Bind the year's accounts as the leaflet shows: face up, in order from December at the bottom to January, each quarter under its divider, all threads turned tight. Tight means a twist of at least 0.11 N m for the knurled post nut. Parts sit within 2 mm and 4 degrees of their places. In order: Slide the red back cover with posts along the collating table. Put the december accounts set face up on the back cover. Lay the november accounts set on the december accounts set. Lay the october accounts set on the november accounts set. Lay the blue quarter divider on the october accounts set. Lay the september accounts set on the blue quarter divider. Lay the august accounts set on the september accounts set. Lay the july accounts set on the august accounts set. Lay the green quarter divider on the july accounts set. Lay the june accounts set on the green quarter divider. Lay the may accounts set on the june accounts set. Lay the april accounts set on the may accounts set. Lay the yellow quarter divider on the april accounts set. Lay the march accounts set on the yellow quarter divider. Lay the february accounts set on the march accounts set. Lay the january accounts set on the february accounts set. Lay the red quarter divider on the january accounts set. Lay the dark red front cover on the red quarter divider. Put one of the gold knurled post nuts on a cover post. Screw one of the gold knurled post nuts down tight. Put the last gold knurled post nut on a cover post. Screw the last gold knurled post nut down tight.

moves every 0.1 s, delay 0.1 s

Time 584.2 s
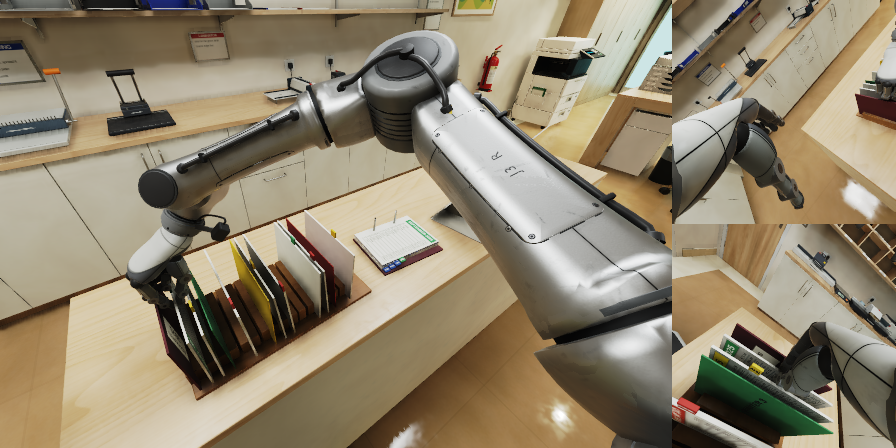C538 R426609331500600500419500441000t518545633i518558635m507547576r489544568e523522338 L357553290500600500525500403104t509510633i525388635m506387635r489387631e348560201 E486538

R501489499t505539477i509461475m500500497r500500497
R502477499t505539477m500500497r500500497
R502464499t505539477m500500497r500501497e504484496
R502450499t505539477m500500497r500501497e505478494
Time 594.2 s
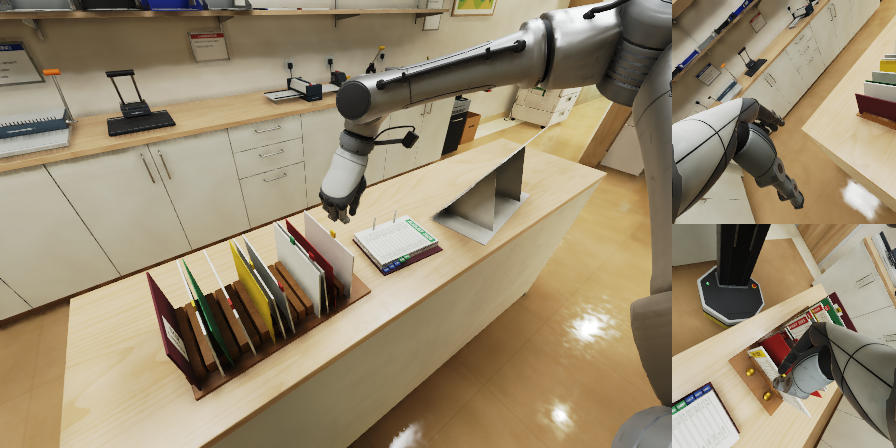C538 R501590372512595528435529430000t517539635i517562636m507547580r489544571e578508335 L356553290500600500525500403104t509510633i525388635m506387635r489387631e347561201 E486538

R445512490485518504500e458517517
R460522491491511503500e468518514
R477528494e480518510
R491527496e489516507
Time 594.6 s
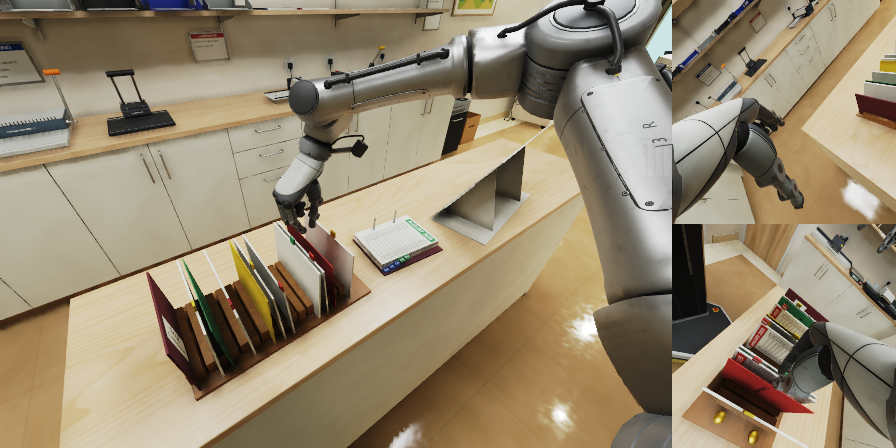C538 R482598367512599508420515442000t517539635i517562636m507547580r489544571e565514340 L357554290500600500525500403104t509510633i525388635m506387635r489387631e348561200 E486538

R498522498
R500514499
R500508498
R499505497
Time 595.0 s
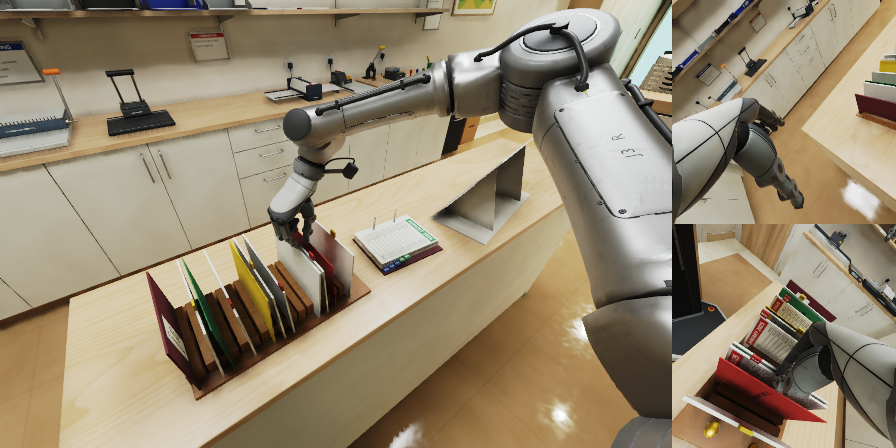C538 R480604367511599508420514442000t517539635i518559635m507547580r489544571e563517342 L356553290500600500525500403104t509510633i525388635m506387635r489387631e347560201 E486538

R498505497
R497504496i499506502
R496503495i499508503
R495503494i498510503
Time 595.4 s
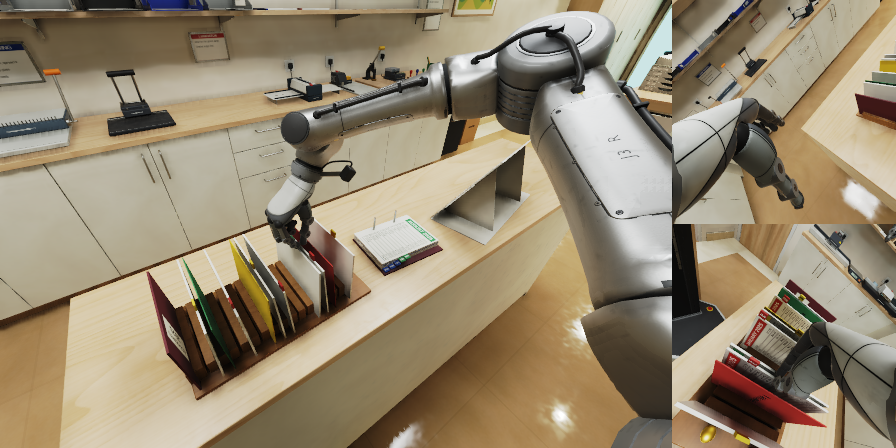C538 R478604365511599508420514442000t517539635i518556634m507547580r489544571e562517342 L356553290500600500525500403104t509510633i525388635m506387635r489387631e347560201 E486538

R496503495i498511503
R497502496i498511503
R499499497i498512503
R500495498i498513503
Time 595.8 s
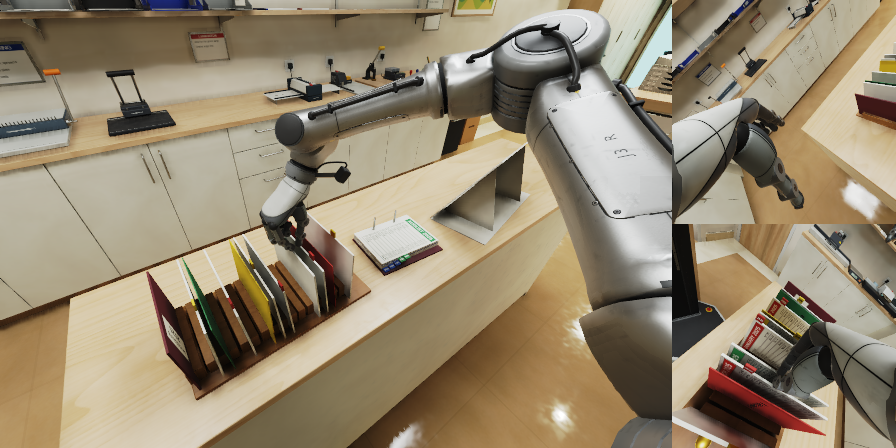C538 R476604364511599508420514442000t517539635i517563636m507547580r489544571e561517342 L356553290500600500525500403104t509510633i525388635m506387635r489387631e347560201 E486538

R501489499499500501500i499504501e499496499
R500487499496500506500i501496499
R499490499493500510500i501494498
R500495500494500508500
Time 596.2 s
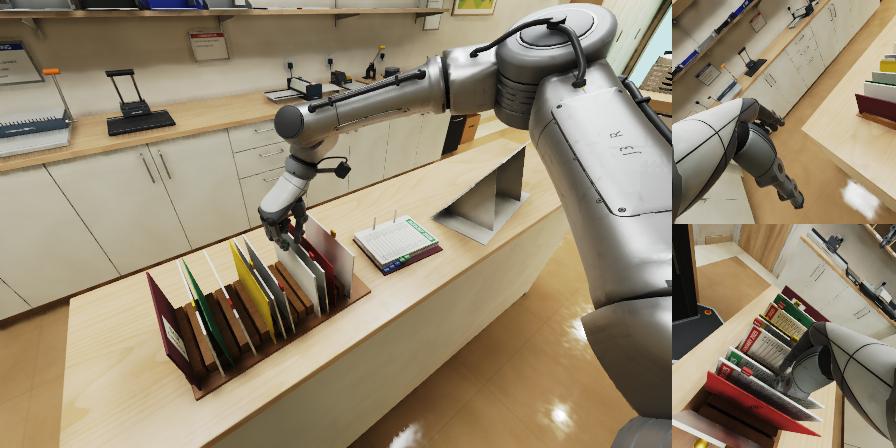C538 R476600364506600504419508441001t517539635i517565637m507547580r489544571e565519342 L357553290500600500525500403104t509510633i525388635m506387635r489387631e347561201 E486538

R501498501497500505500e506514504
R500499499i500499500
hold
hold
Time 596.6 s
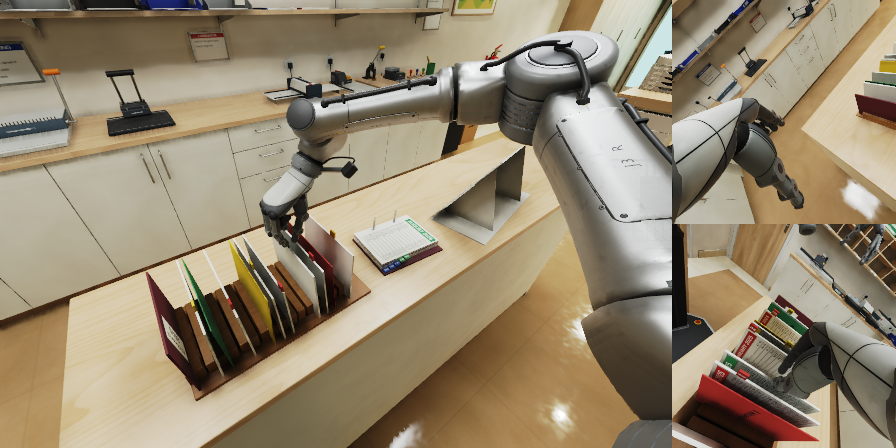C538 R475600363500600500419500441000t517539635i517562636m507547580r489544571e566522342 L356553290500600500525500403104t509510633i525388635m506387635r489387631e347561200 E486538

hold
hold
hold
R502499500
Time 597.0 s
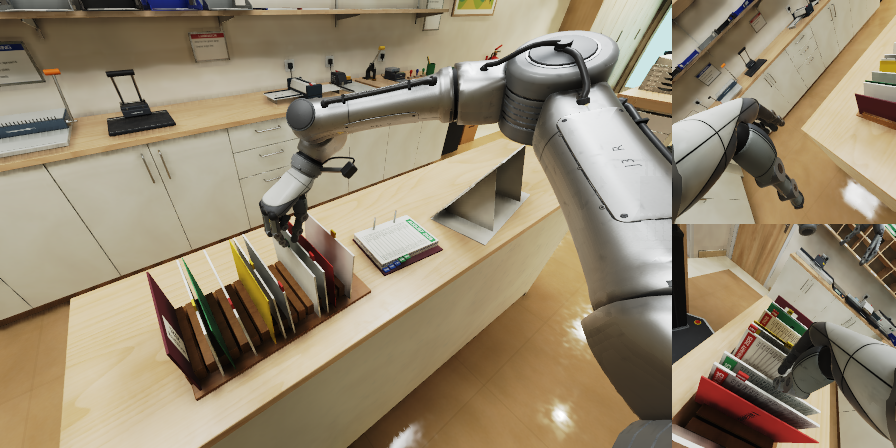C538 R475600363500600500419500441000t517539635i517562636m507547580r489544571e566522343 L357553290500600500525500403104t509510633i525388635m506387635r489387631e347561200 E486538

R503499499
hold
R502500499
hold
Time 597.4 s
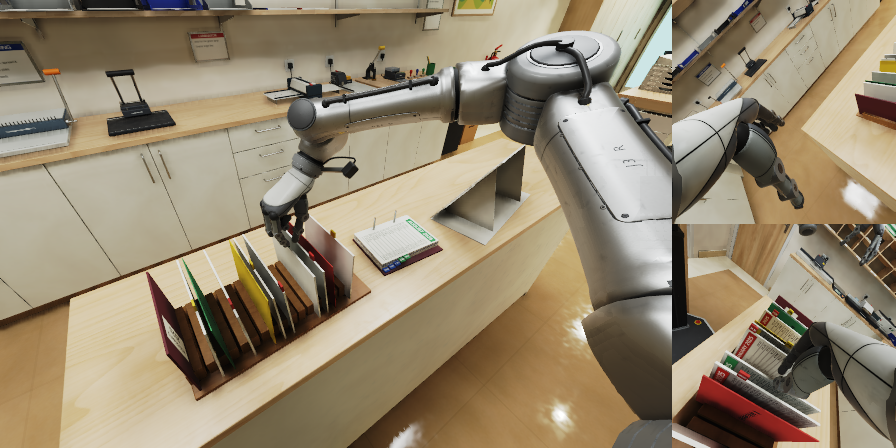C538 R475600364500600500419500441000t517539635i517562636m507547580r489544571e567522343 L356553290500600500525500403104t509510633i525388635m506387635r489387631e347561200 E486538

hold
R501501499
R502503499
R502507499
R502510500
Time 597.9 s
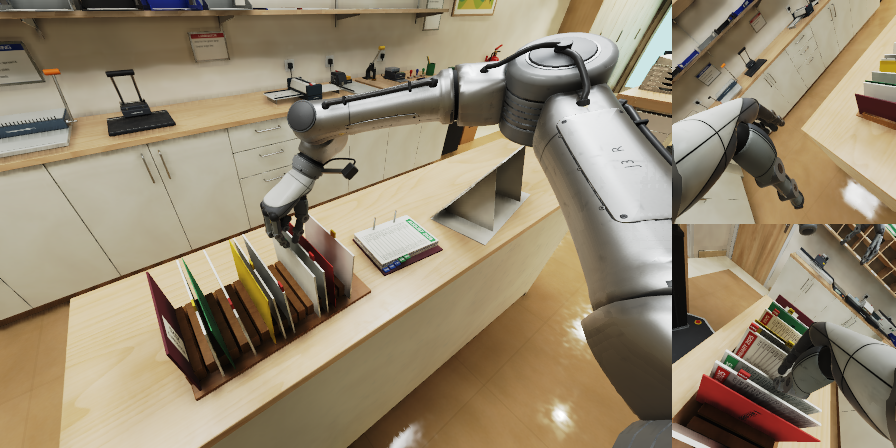C538 R476601364500600500419500441000t517539635i517562636m507547580r489544571e567523343 L356553290500600500525500403104t509510633i525388635m506387635r489387631e347561200 E486538

R502512500
R502511500
R503510500
R504510501
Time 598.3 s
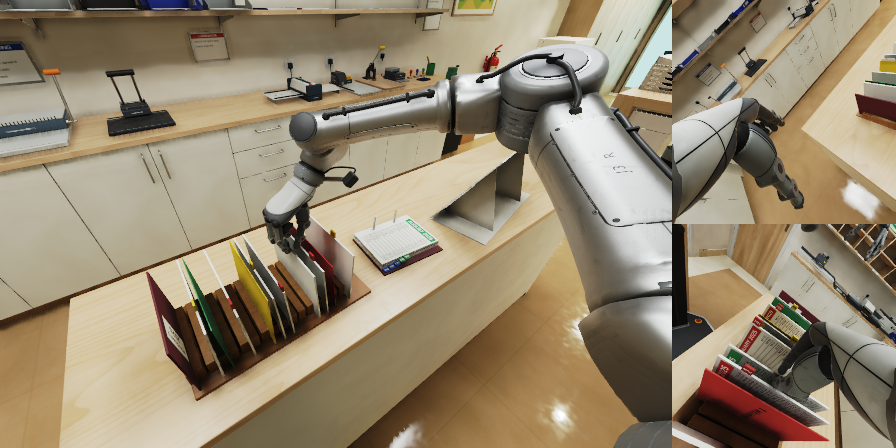C538 R476606364500600500419500441000t517539635i517562636m507547580r489544571e567526344 L356553290500600500525500403104t509510633i525388635m506387635r489387631e347561200 E486538

R504508501
R504505501
hold
hold
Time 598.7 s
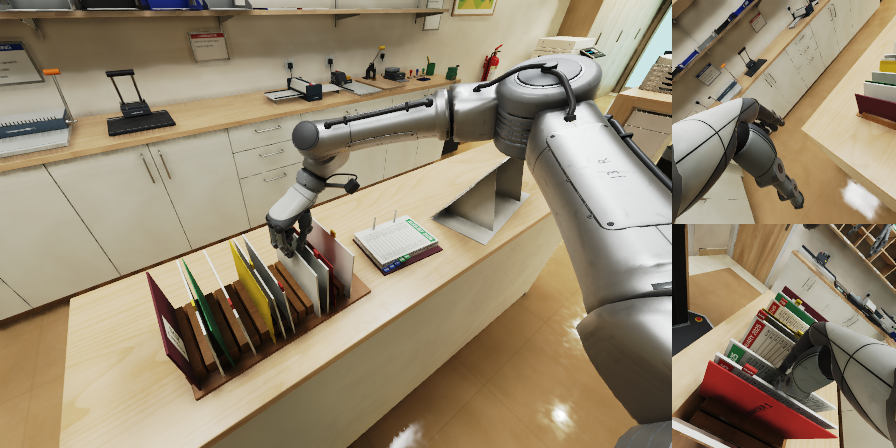C538 R477609365500600500419500441000t517539635i517562636m507547580r489544571e567528344 L356553290500600500525500403104t509510633i525388635m506387635r489387631e347561200 E486538

hold
hold
Rt500502500i500498500
Rt501505500i501495500
Rt501505500i501495500
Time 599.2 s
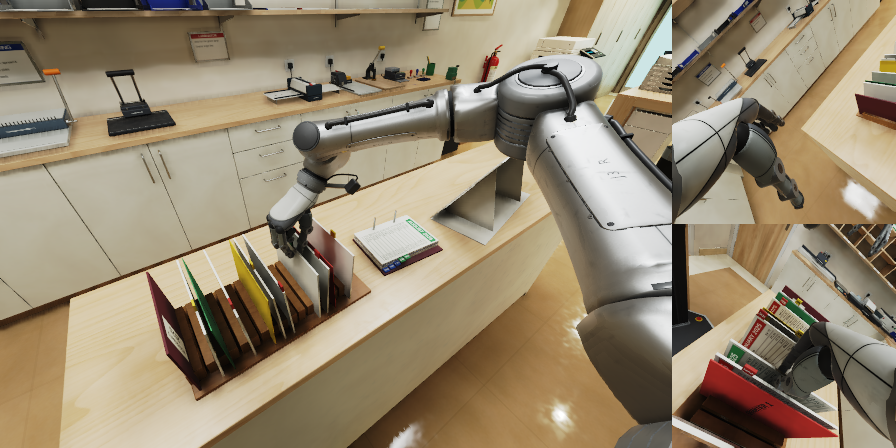C538 R477609365500600500419500441000t517542635i518559636m507547580r489544571e567528344 L356553290500600500525500403104t509510633i525388635m506387635r489387631e347561200 E486538

Rt500503500
Rt502517493i503483493m500500498r500500499
Rt504532484i506469483m500500496r500500497
R501498499t506542475i509460473
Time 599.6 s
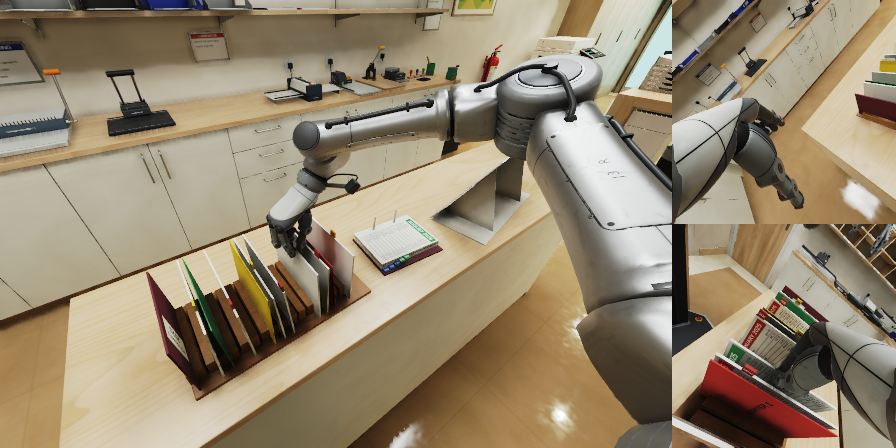C538 R477609365500600500419500441000t517544634i518557635m507547577r489544569e567528344 L356553290500600500525500403104t509510633i525388635m506387635r489387631e347561200 E486538

R501492499t506541476m500500497r500500497
R501483499t506541476i509460474m500500497r500500497e498492498
R502469499t506541476m500500497r500500497e499484496
R501455499t506541476m500500497r500500497e501480494
